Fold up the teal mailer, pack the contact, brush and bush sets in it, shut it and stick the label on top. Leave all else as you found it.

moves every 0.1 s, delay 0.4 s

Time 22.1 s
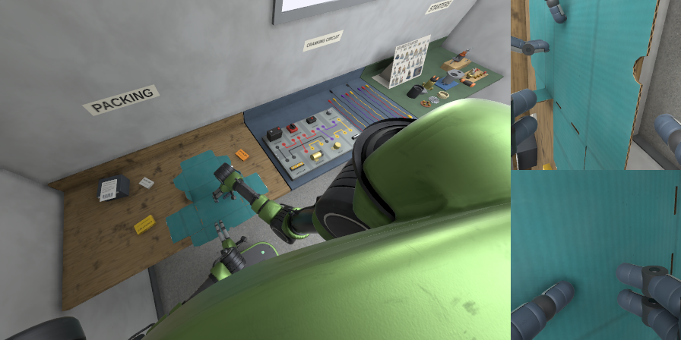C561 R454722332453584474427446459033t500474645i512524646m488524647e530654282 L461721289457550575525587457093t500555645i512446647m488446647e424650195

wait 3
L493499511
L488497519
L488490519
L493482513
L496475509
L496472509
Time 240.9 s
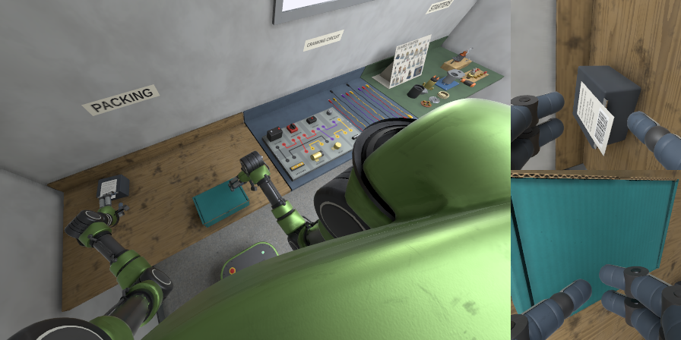C561 R476695336439577482436439453007t500488646i512511646m488511647e545655266 L335694320462547579521588457050t500534646i512467646m488467647e423651233

hold
L492507498505496504500t500499500i500501500m500501500
L483516497511493507500t500497500i500503500m500502500
L475524495515491510500t500496499m500503499
L473525495517490511500t500497500i500503500m500503500
L472526495518490511500t500497500
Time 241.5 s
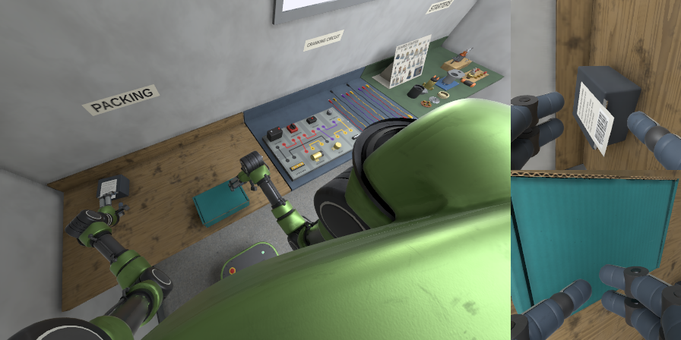C561 R476695336439577482436439453007t500488646i512511646m488511647e545655266 L335694320462547579520588457050t500534646i512467646m488467647e423651233

L473525496517489511500t500494499i500504499m500505499
L474523499515491510500t500499500i500501500m500501500
L475519504512492508500t500496499i500504500m500503500
L477514510t500498501i500502501m500502501
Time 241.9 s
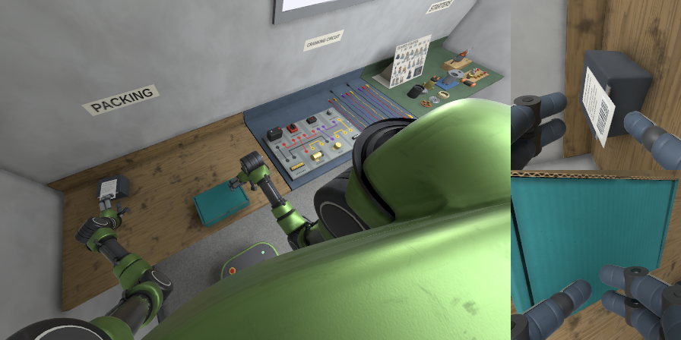C561 R476695336439577482436439453007t500488646i512511646m488511647e545656266 L328700320452533581515595471044t500531645i512470646m488470646e423651232

L479508516t500496500i500504500m500504500
L482504519t500496500i500505500m500505500
L484501520500499500500t500499500i500501500m500501500
L490500514t500496499i500503499m500503499
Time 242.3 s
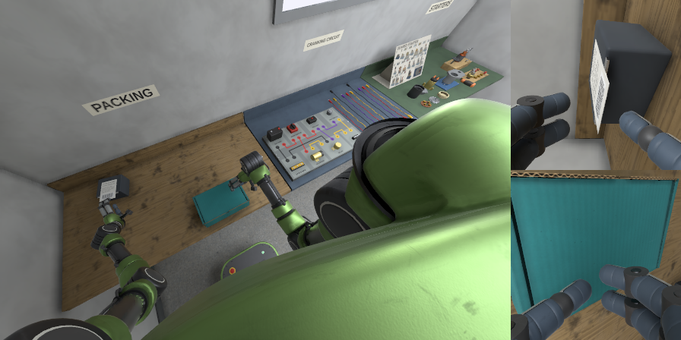C561 R476695336439577482436439453007t500488646i512511646m488511647e545656266 L319708320441512580507599490039t500527645i512472646m488472646e418649235

L495499508t500499500i500502500m500502500
Lt500497499
Lt500498501i500502501m500502501
Lt500497500i500504500m500504500
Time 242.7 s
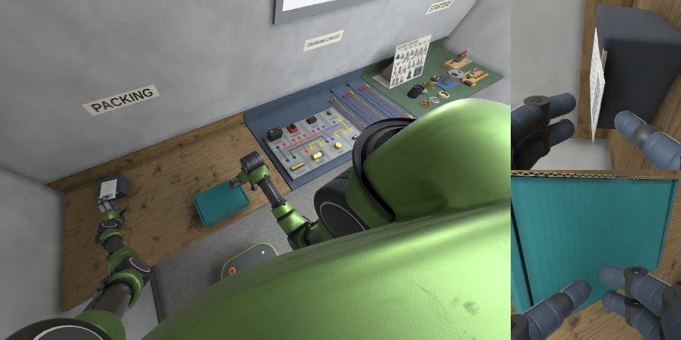C561 R476695336439577482436439453007t500488646i512511646m488511647e545655266 L312710325439508579505600493030t500523645i512476646m488476646e408644242

L501498499t500499500i500502500m500502500
Lt500499500i500503500m500503500
Lt500497499i500502499m500502499
Lt500498501i500503500m500503500
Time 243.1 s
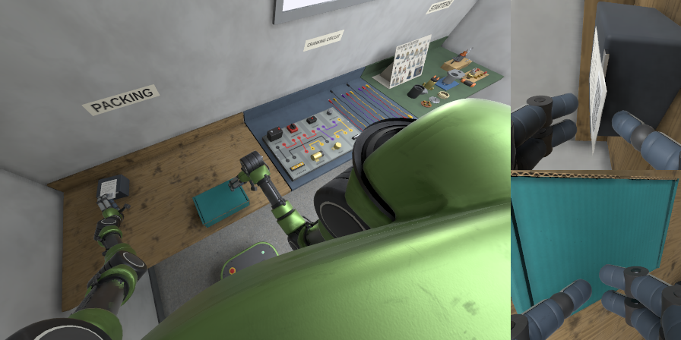C561 R476695336439577482436439453007t500488646i512511646m488511647e545655266 L311710328439509579505600493026t500521645i512478646m488478647e405641244

Lt500499500i500502500m500502500
Lt500496499i500504499m500504499
Lt500499500i500500501m500501500
Lt500496499i500503499m500503499
Lt500500501i500501501m500501501
Lt500498500i500502500m500502500
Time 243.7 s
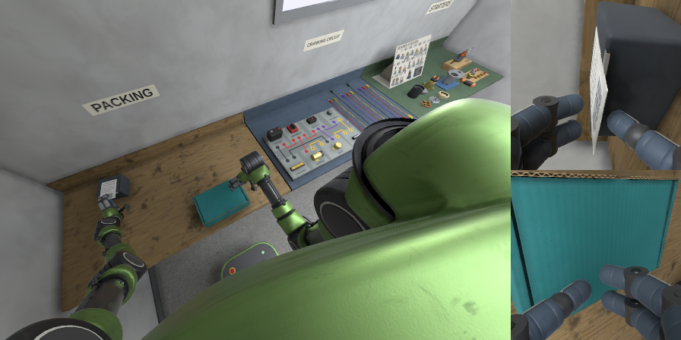C561 R476695336439577482436439453007t500488646i512511646m488511647e545655266 L311710328439509579505600493017t500517645i512483646m488483646e405641244

Lt500499501i500502501m500501501
Lt500499500i500501500m500501500
Lt500495499i500504499m500504499
Lt500499500i500502500m500501500
Lt500496499i500505499m500504499
Lt500501500i500501500m500500501
Lt500496499i500503499m500503499
Lt500497501i500504500m500504500
